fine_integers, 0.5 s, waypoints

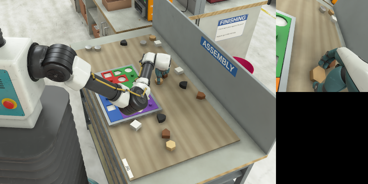R 480 -526 41, 0 0 -100, 100 -5 0, 44, tips 15 17 124, 23 76 125, 6 76 126, -10 40 66, -21 39 60. Base. Camera -692 -485 1021, 73 5 -68, 6 -100 0
47984,-52635,4060,22713,21699,6,4396,1508,1694,12429,2343,7592,12538,579,7588,12571,-973,4015,6625,-2140,3919,5954,0,0,0

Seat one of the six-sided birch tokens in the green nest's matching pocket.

48027,-52668,3514,22709,21687,-11,2195,1558,2749,12304,2313,6942,12457,653,6795,12409,-973,4015,6425,-2140,3919,5754,-1,3,0
